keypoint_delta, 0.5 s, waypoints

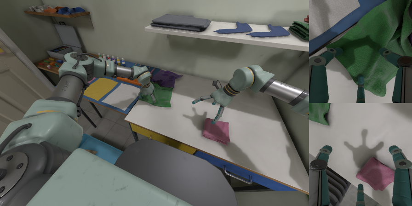R 301 461 367, -25 96 10, 89 27 -36, 142, tips 0 -82 147, 71 41 147, -71 41 146. L -37 546 551, 12 96 25, 40 -28 87, 98, tips 0 58 146, 50 -28 147, -49 -27 146. Base. Head 22 48. Camera 1320, 0 75 67, 100 0 0

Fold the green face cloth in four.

R499500500t500500500i500500500m500500500 L484502439506500501497501495t500500500i500497500m498495500 B500500500 E499500
